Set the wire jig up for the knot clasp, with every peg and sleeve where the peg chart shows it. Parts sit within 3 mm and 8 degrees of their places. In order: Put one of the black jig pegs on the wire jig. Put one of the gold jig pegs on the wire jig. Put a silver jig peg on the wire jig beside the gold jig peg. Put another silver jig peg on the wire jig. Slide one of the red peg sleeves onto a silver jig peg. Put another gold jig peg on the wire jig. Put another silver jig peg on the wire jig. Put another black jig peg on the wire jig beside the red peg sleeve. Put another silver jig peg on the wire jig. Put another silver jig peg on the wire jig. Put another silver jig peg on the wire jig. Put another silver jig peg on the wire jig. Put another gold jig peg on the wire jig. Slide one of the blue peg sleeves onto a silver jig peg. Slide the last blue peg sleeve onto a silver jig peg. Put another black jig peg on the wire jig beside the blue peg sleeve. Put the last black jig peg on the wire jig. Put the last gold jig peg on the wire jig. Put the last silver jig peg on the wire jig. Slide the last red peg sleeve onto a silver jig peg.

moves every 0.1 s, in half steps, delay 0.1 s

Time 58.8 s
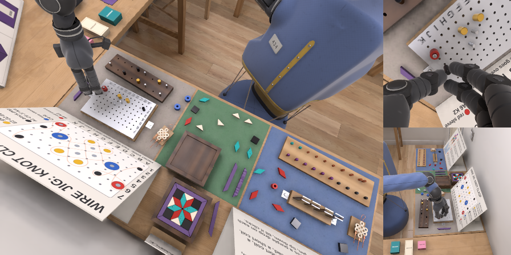C570 R427639332494597476535479409000t500489676i515512679m485505677e472544456

R504512499
R504502499497500501500
hold
hold
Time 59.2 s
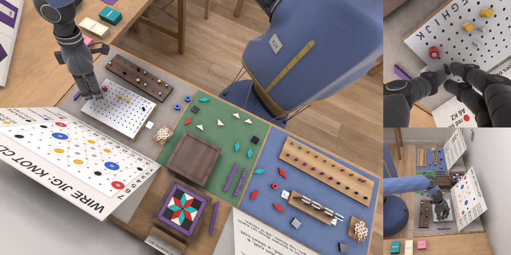C570 R426642331494597475539479410000t500489676i515512679m485505677e470547456

R502498501
R502500501
R502500501
R502502501
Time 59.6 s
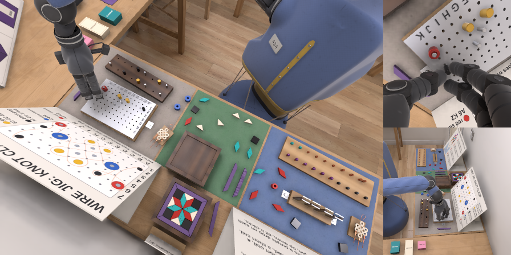C570 R426643331494597474539478410000t500489676i515512679m485505677e470547456

R503502499
R503502499
hold
hold
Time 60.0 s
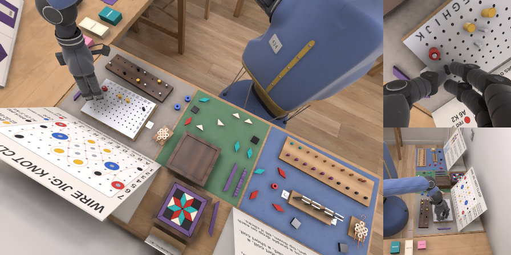C570 R426644331494597474539478410000t500489676i515512679m485505677e470548457

hold
hold
R503500499t500502499i500495498
R502502501t500501500i500498500
R502502501t500499500i500501500m500501500
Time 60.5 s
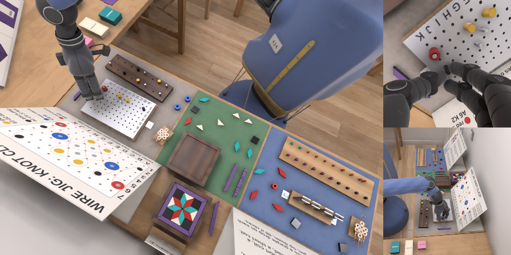C570 R426644331494596474539478410000t500488676i515512679m485505677e469548457

Rt500498500i500502500m500503500
R503488499t500497499i500503499m500504500
R504478501t500496499i500504499m500505500
R504472512500492500500t500495500i500504500m500507501
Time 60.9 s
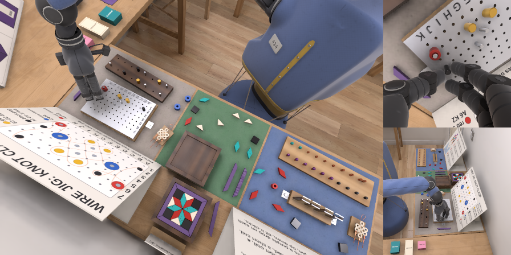C570 R426643331494596474539478410003t500486676i515514678m485508677e469548457

R505472527500484500500t500497500i500502500m500507501
R509480552500476500500t500498501e512492543
R513488570502468501500m500503501e505510563
R516492580500464500500e497530575
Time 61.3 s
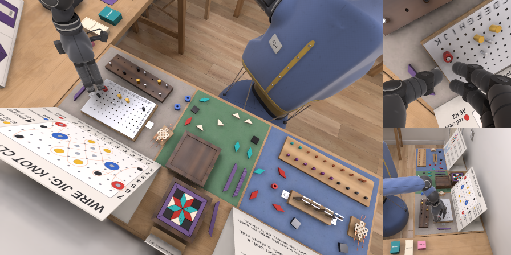C570 R427639340497596474551479417012t500482676i515517678m485515677e472545463

R513498583501462498500
R513502581503464499500m500501500
R514502573502466501500
R511506553502474501500
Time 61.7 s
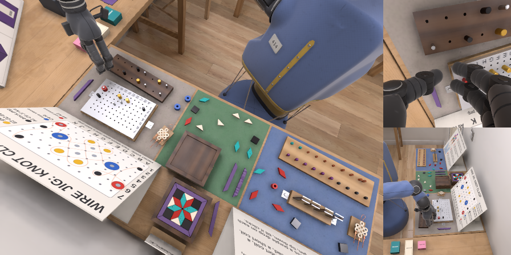C570 R430639357504596474571479433013t500482677i515517678m485516678e473550479

R507510534503482499500
R503506514
hold
R502498501500500500500
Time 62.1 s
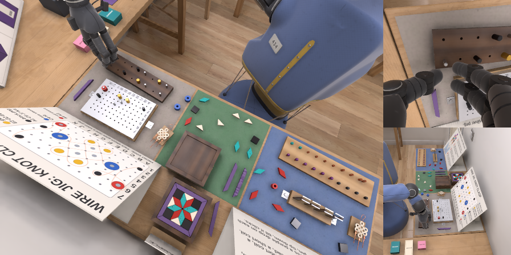C570 R430641364507597475578479442013t500482677i515517678m485517678e474551485

hold
R503500499t500501500i500499500
R505512498t500504498i500497499m500498499e487520502
R504524499t500501500i500499500m500499500e478538507
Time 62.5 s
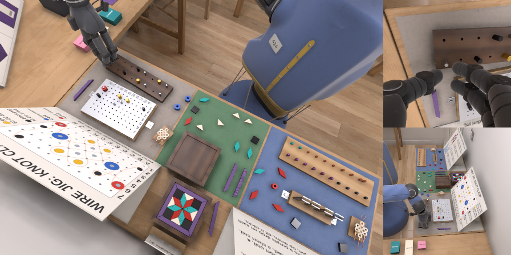C570 R430641364507597475578479442012t500482677i515517678m485517678e474551485

R504524501t500503499i500497499m500498499e480536508
R504516501t500503499m500498499
R503506499
R503500499t500499501i500501501m500500501
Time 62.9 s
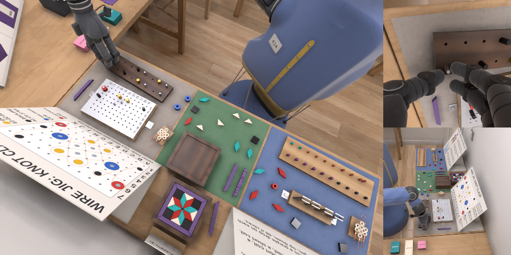C570 R431647364507597475578479442006t500486675i515514677m485514677e471557486

hold
hold
Rt500503501i500496500m500497501
Rt500504500i500494500m500495500
Rt500505500m500495500
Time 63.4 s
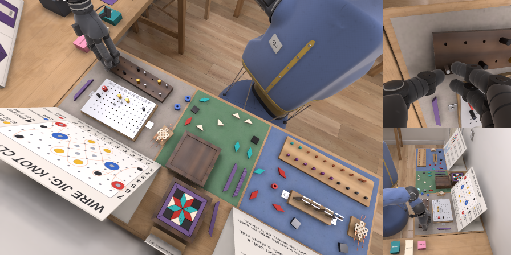C570 R431646364507597475578479442007t500485677i515515679m485515678e471557486

Rt500505500i500494500m500494500
Rt500502499i500498499m500498499
Rt500503498i500496497m500498498
R503496499
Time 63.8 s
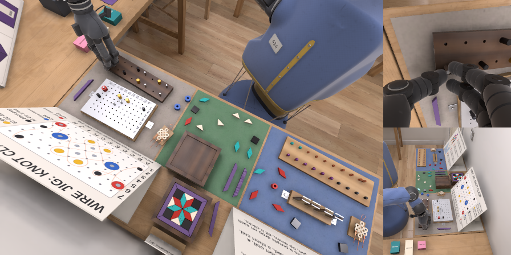C570 R431646364507597475578479442000t500489677i515511679m485509678e471557486

R503484499t500505498i500494498m500497499
R503470497500498500500t500505499
R503462484500492500500
R504462465500482500500t500504499
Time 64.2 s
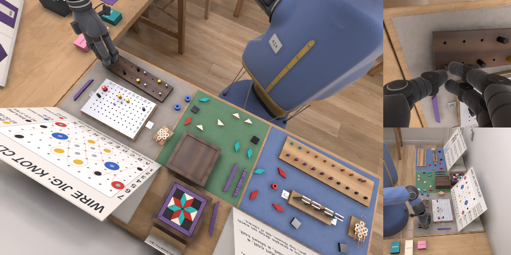C570 R431644364508597475579479442000t500490676i515511678m485507677e471556486

R507470432502472501500e495468424
R510480406502466501500e492468397
R511488393500462500500e489476383
R509496393500462500500e489484381
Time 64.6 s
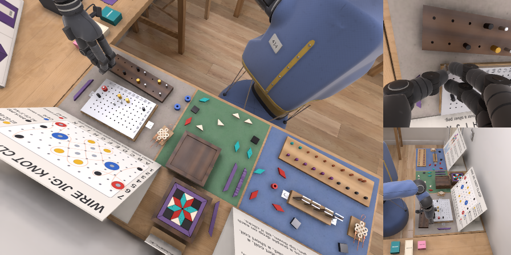C570 R432638351512597477588479458000t500491677i515511679m485506677e471549470

R508504401499464502500e493490389
R509512410499468502500e496496399
R508518441497478501500
R506518472497488501500
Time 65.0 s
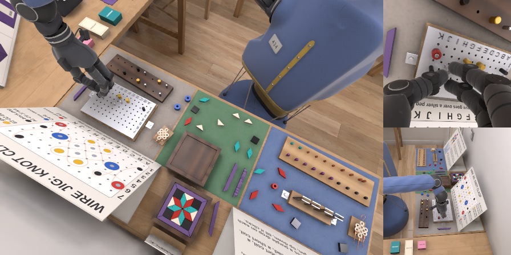C570 R434639329518597482596479483000t500491677i515511679m485506677e470545446

R502512494
R503502499500498500500
hold
hold
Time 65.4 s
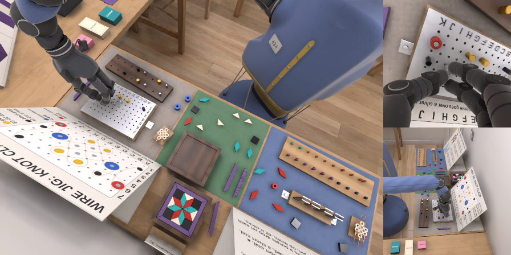C570 R434642326519597482597479489000t500491677i515511679m485506677e470546442

R503498499
R503500499
R503502499
R503502499
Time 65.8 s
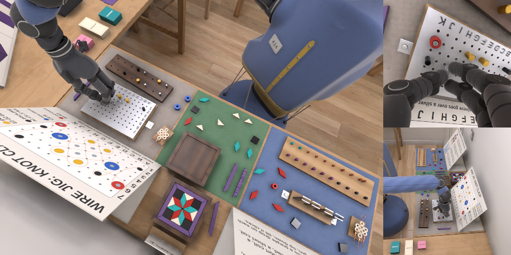C570 R434643326519597483597479489000t500491677i515511679m485506677e469547441

R502502501
R502502501
hold
hold
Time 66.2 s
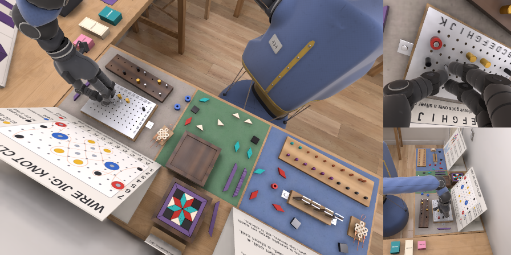C570 R434644326519597483597479489000t500491677i515511679m485506677e469547442

hold
R504500499t500502499i500497499
R504502499t500501500i500499500
Rt500498500i500502500m500502500
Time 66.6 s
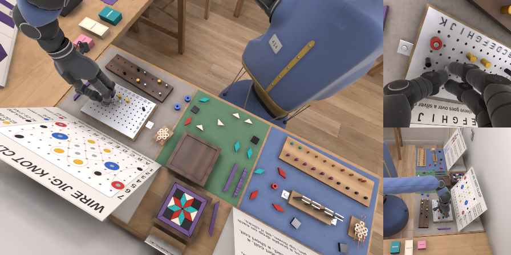C570 R434644326519597483597479489000t500490677i515511679m485506677e469547442

Rt500497500i500503500m500503500
R503490499t500496499i500504499m500505500
R504480499t500495500i500504500m500506501
R511474504500498500500i500502499m500505501
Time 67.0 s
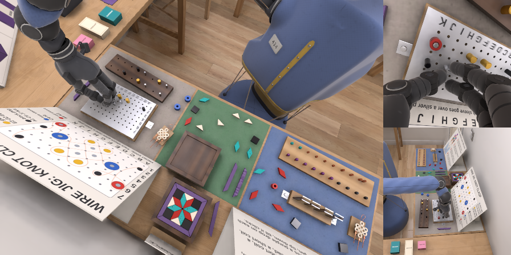C570 R434644326519597483597479489001t500488677i515514679m485508677e469547442

R524472511500496500500m500504501
R548478521499492502500m500503501
R569486533500490500500e508490550
R585492541500488500500e510492557
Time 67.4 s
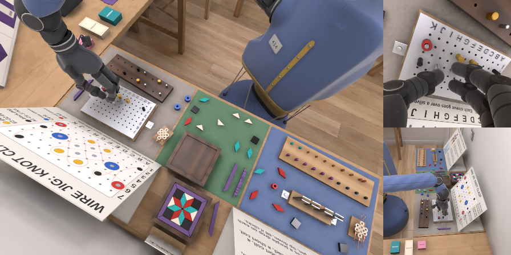C570 R439639328519597483598480492008t500484677i515515678m485513678e471545446

R589496542500486500500e508496556
R586502539501486498500e506500549
R578504536501488498500e504502544
R557508525501492498500e500508530
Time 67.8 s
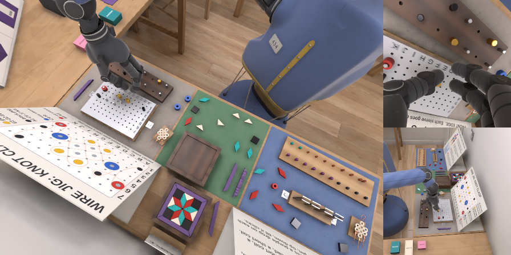C570 R457639337520597484598480501009t500484677i515515678m485514678e473543458

R537510515501494498500
R519508507i500499500
hold
hold
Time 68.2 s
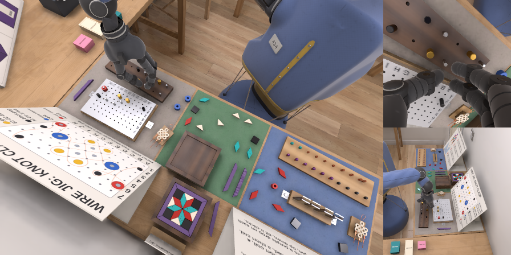C570 R466641341521597485598480506009t500484677i515515678m485514678e473544463

R502512501
R502526501
R500526500
R503516499
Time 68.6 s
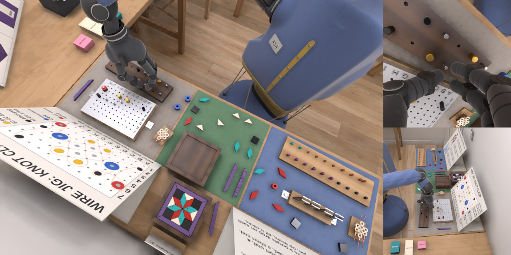C570 R466644342521597486598480506009t500484677i515515678m485514678e472545463

R503506499
R503500499500500500500
hold
Rt500499500
Rt500504500i500496500m500496500
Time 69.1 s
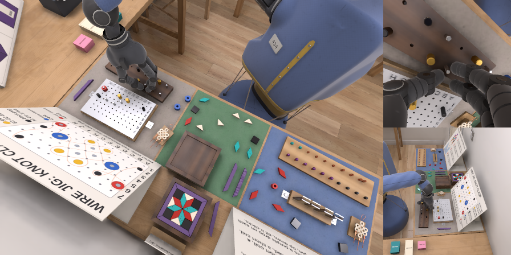C570 R466647342521597486598479506008t500484676i515515678m485514678e471547463

Rm500495500
Rt500504500i500495500m500495500
Rt500504500i500495500m500495500
Rt500499500i500499500m500499500
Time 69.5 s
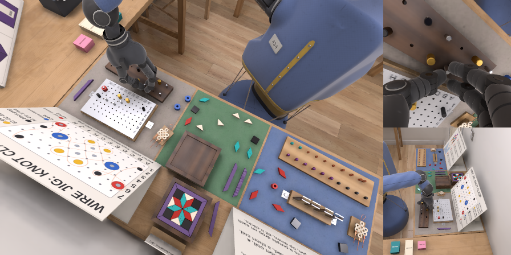C570 R466647342521597486598479506000t500488676i515511678m485510678e471547463

Rt500502499i500498499m500498499
R503496499t500503498
R502484501t500505499i500497499m500498499
R503470499t500504499i500497499
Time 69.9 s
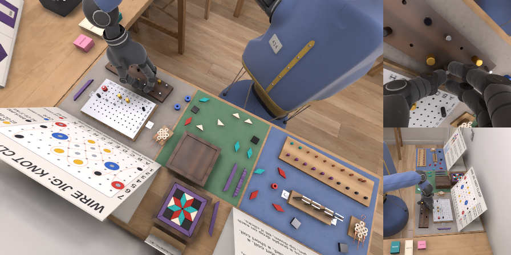C570 R466646342521597486598479506000t500489676i515511678m485508677e471547463

R499462496e510482495
R494464487i500495498m500499500e512480485
R477466464
R460472441
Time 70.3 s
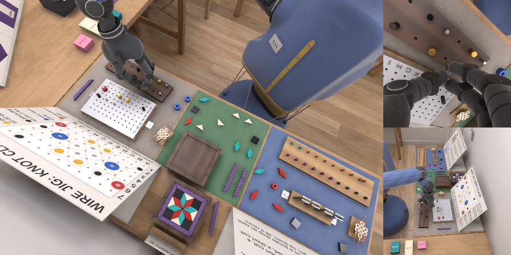C570 R464639340521597485598479506000t500490676i515511678m485507677e473543462

R450484427
R447496424e494500411
R452510432e492506421
R463518444e489514437
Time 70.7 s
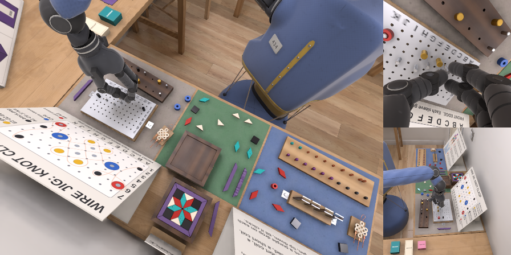C570 R453637324522597486597479506000t500490676i515511678m485506677e473541445

R480524467e487520466
R494522487e489518490
R501514498
hold
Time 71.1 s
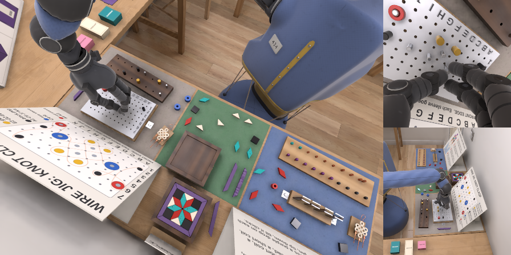C570 R449642318522597486598479506000t500490676i515511678m485506677e472543436

hold
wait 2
R502498501
R504500501
R504502501
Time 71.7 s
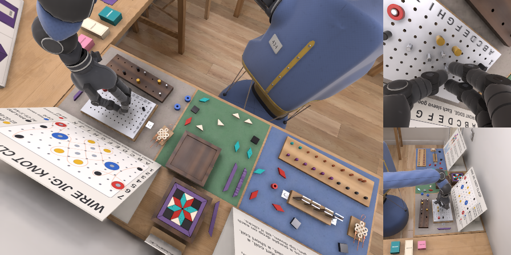C570 R449642318521597486598479506000t500490676i515511678m485506677e471544436

R503504499
hold
R503500499
hold
